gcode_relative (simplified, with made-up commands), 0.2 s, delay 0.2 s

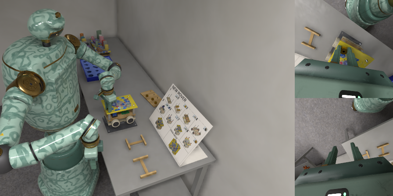R 373 -368 223, 1 0 -100, -26 97 0, 42. L 328 43 175, 0 0 -100, -73 68 0, 19. Base. Camera 619 -930 1008, -5 80 -59, 99 11 6

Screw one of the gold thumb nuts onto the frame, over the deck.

T2 G91 G1 X0.0 Y0.0 Z0.0 A0.0 B0.0 C0.0 S30.3
